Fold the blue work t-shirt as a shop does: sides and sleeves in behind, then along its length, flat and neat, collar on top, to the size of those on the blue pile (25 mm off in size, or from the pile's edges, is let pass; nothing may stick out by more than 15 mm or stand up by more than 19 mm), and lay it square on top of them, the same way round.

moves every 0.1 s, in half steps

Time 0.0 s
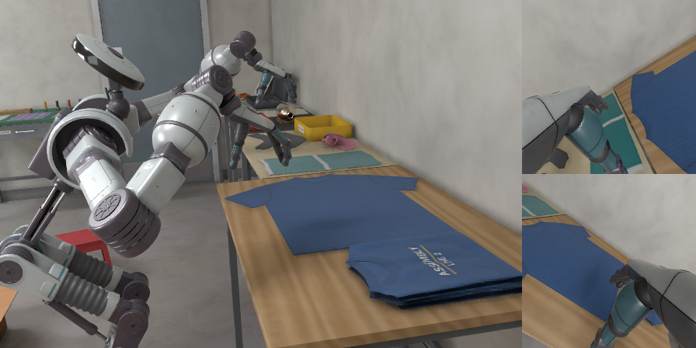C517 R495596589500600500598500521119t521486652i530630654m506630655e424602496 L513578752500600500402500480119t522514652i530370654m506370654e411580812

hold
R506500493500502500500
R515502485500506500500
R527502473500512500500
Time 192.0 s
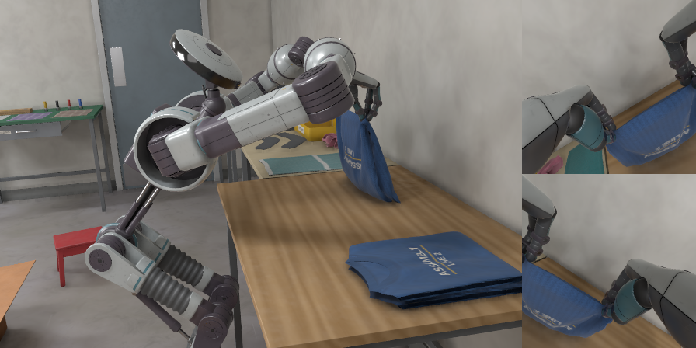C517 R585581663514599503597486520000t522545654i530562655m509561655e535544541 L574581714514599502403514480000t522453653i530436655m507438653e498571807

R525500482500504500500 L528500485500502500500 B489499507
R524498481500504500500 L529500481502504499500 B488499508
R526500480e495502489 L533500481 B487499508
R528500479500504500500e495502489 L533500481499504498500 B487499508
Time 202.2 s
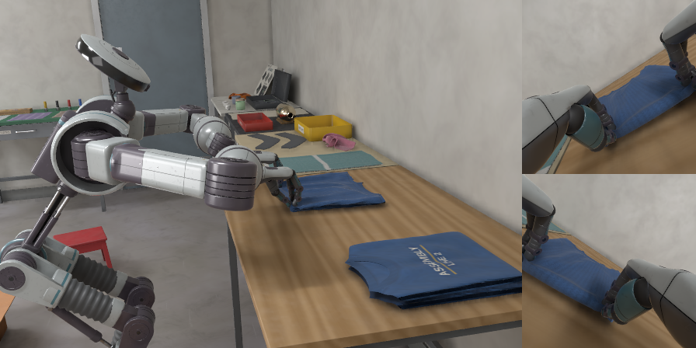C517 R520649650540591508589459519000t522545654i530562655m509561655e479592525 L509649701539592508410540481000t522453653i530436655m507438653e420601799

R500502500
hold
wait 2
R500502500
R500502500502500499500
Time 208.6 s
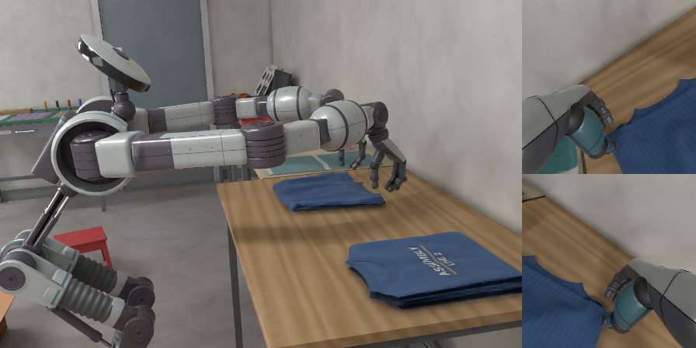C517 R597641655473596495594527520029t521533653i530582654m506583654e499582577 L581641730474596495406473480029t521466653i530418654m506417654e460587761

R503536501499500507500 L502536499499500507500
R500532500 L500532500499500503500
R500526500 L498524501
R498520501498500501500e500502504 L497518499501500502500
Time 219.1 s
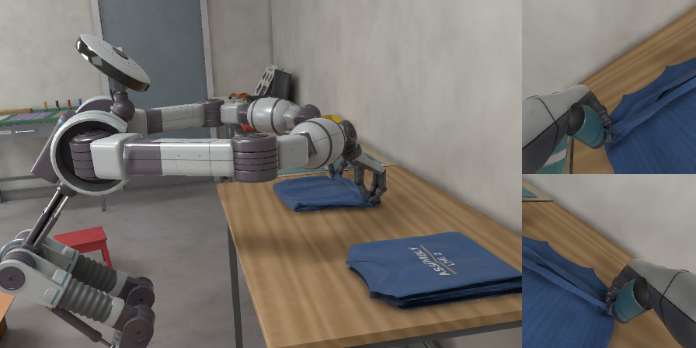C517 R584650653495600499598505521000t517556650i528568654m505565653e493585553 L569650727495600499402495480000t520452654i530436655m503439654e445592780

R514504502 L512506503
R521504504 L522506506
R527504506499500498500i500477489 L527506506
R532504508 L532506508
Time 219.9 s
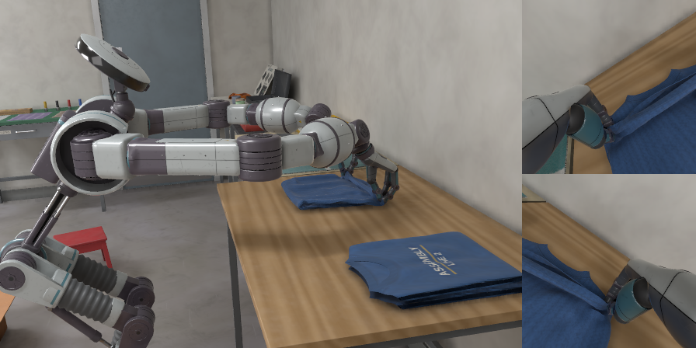C517 R596650655496600500598504521000t514556650i525567654m505569655e496587562 L580649729495600499402495479000t520452654i530436655m504439654e451593774

R536502506i502477490e509498529 L536506508
R536504506499500498500m502486493 L536506508501500497500
R536500508500500496500 L536504508
R535500509 L536504508501500497500
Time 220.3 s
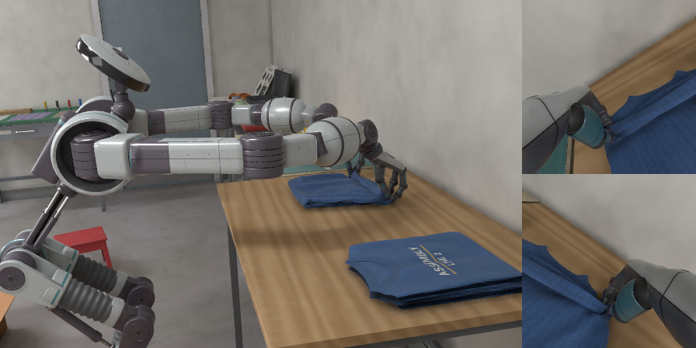C517 R603650657497600500598503521000t516557650i534560653m506569655e498587568 L587649731496600499402496480000t520452654i530436655m504439654e455593768

R536502506i495484492m501486493 L536506508
R536502506 L536506508500500496500
R534502507501500497500t510526488 L536506508
R534502507i502480490 L536506508
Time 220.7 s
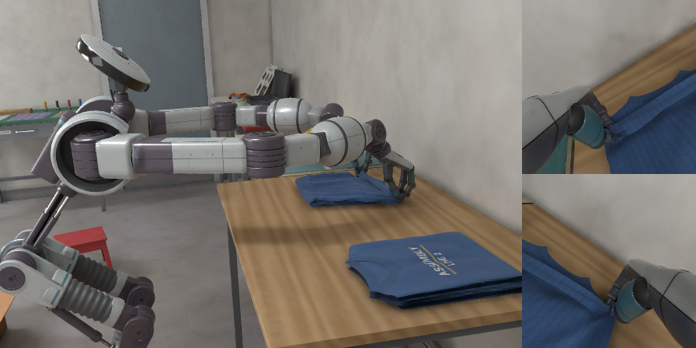C517 R610650658498600500598502521000t510558648i525564654m505570656e499589575 L595649732498600499402498480000t520452654i530436655m504439654e459593763

R534502507498500496500 L536506508
R536502506e505498541 L536506508501498497500
R534502507 L536506508
R534500507501500497500 L534504507503500497500
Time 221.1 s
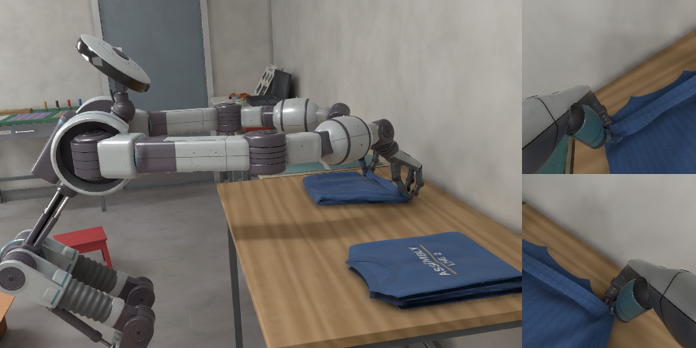C517 R617650660499600500598501521000t512558649i531560652m505570656e500589584 L602649734498600499402498479000t520452654i530436655m504439654e464594755

R529502507i498484492m501484492 L529506507
R524502505 L525506507501500497500
R517500503 L518506505
hold
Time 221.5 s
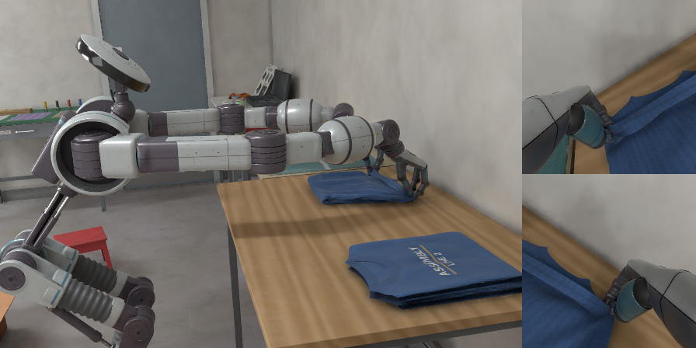C517 R622650661499600500598501521000t511558649i529561653m504570656e500590592 L606649735500600500402500480000t520452654i530436655m504439654e467594749

R503500501499502498500
hold
L503506501
hold
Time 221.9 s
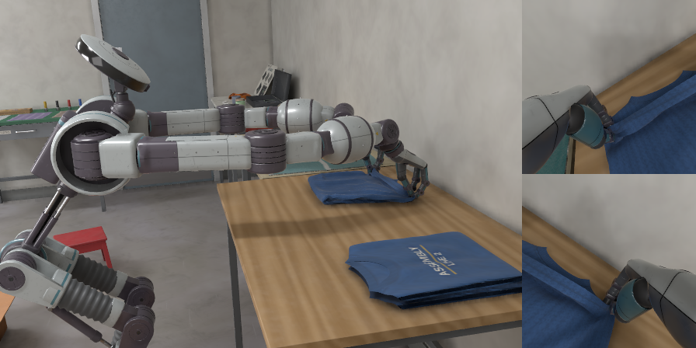C517 R622650661500600500598500520000t511558649i529561653m504570656e500590592 L606649735500600500402500480000t520452654i530436655m504439654e467594748

R502502499
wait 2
R503502501
R504504500
hold
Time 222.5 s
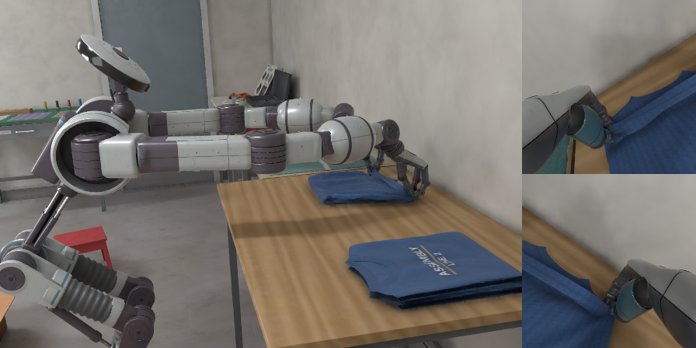C517 R622651661500600500598500520000t511558649i529561653m504570656e500590592 L606649735500600500402500479000t520452654i530436655m504439654e467594748

hold
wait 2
R498496501
R496490500
R490486498
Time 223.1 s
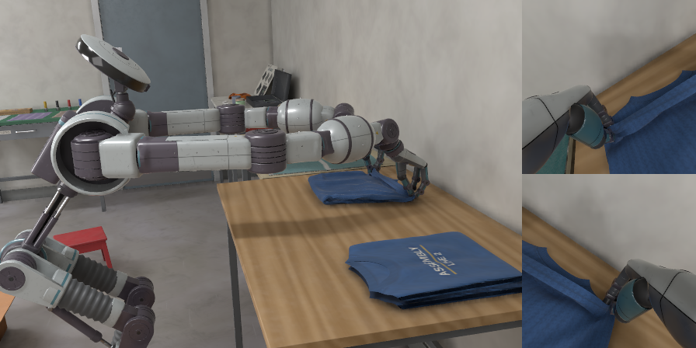C517 R622649661500600500598500520000t511558649i529561653m504570656e500590591 L606649735500600500402500479000t520452654i530436655m504439654e467594748

R485488496
R480494494
R475500493
R475502493e496490462
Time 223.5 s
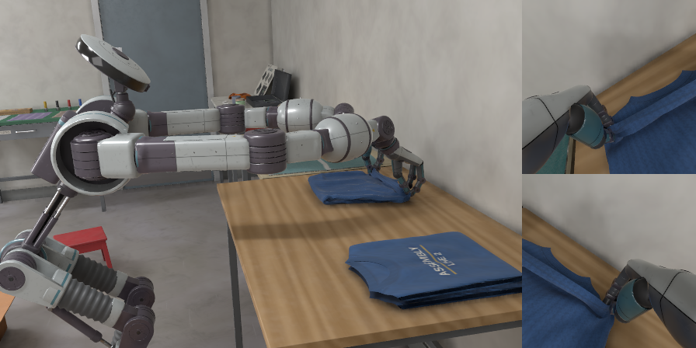C517 R617647660500600500598500520000t511558649i529561653m504570656e500588584 L606649735500600500402500479000t520452654i530436655m504439654e467594748

R477504497
R481510497
R488520499501498502500
R497522497
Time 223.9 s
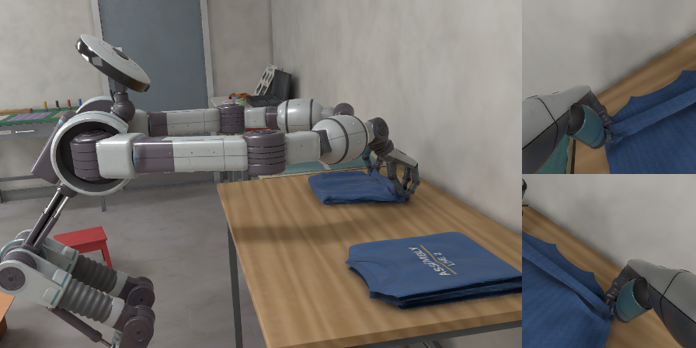C517 R613649659500600500598500521000t511558649i529561653m504570656e499588579 L606649735500600500402500479000t520452654i530436655m504439654e467594748

R498518501
R498512501
hold
hold
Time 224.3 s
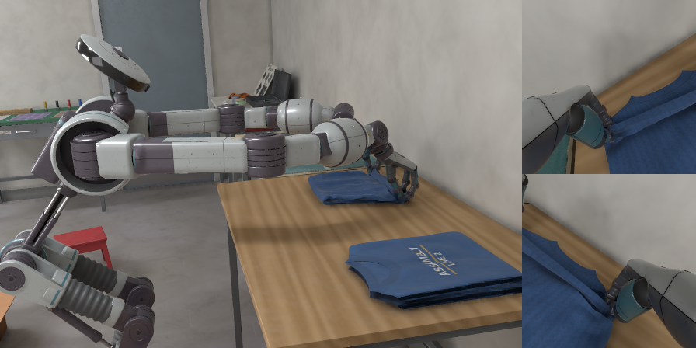C517 R613651659500600500598500521000t511558649i529561653m504570656e499589578 L606649735500600500402500479000t520452654i530436655m504439654e467594748

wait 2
R505504502
R510504502
R515506504
R519504504
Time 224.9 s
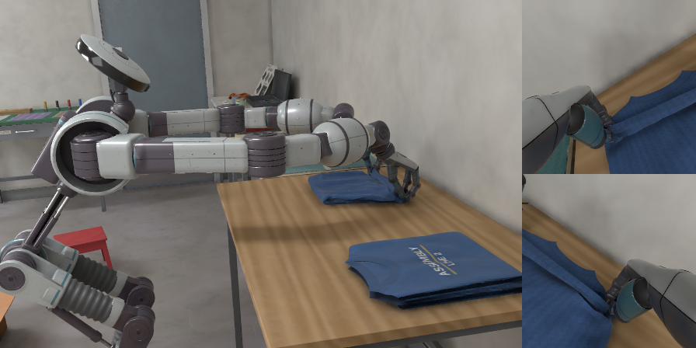C517 R614651659500600500598500521000t511558649i529561653m504570656e500590580 L606649735500600500402500479000t520452654i530436655m504439654e467594748

R524504505
R527502506
R524504505
R520504506
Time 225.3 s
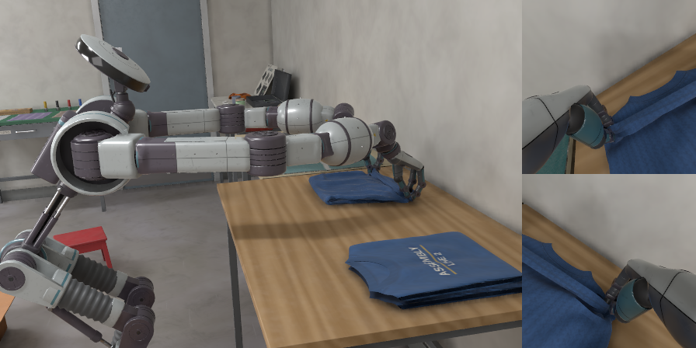C517 R619651660499600500598501521000t511558649i529561653m504570656e500591587 L606649735500600500402500479000t520452654i530436655m504439654e467594748

R517504503
R514502502
R509502500
hold
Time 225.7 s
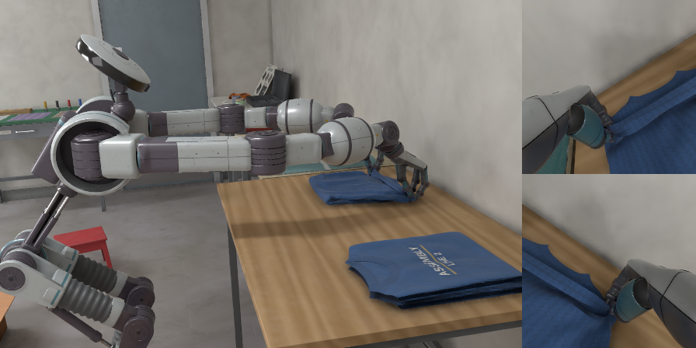C517 R621651661499600500598501521000t511558649i529561653m504570656e500591592 L606649735500600500402500479000t520452654i530436655m504439654e467594748

hold
hold
R500492500 L497496499
R496480502 L493486499
R492464501e497474484 L488472499
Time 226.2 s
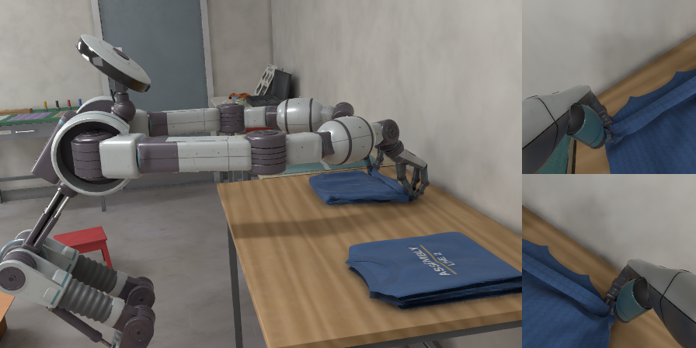C517 R621650661500600500598500521000t511558649i529561653m504570656e500590591 L606648735500600500402500480000t520452654i530436655m503439654e467593750

R487454499e497468477 L484458498
R483446497500502500500 L482446499
R477444497 L481446496500502500500
R477442497 L481446496
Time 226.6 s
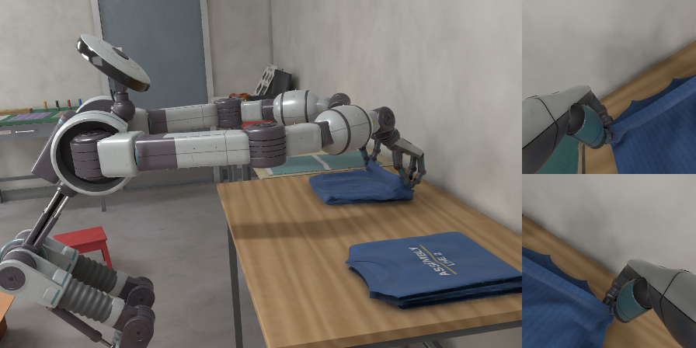C517 R618638661500600500598500520000t511558649i529561653m504570656e500583585 L602638734500600500402500480000t520452654i530436655m503439654e464588755

R474446496500502500500 L479444496
R470446496e497464469 L476446495498502501500
R469444494501502502500 L475446498499502503500
R470444496500502504500 L476446495499502503500
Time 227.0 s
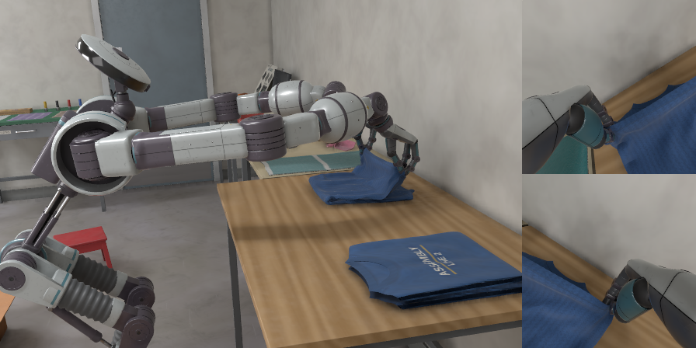C517 R612627660500600500598500519000t511558649i529561653m504570656e499577578 L597626733500600500402500481000t520452654i530436655m503439654e461583760

R470446496 L474446496499502503500
R468446497500500504500 L472448497500502504500
R465446496498502505500 L471446498500502504500
R463446495e491462480 L470448496500502504500
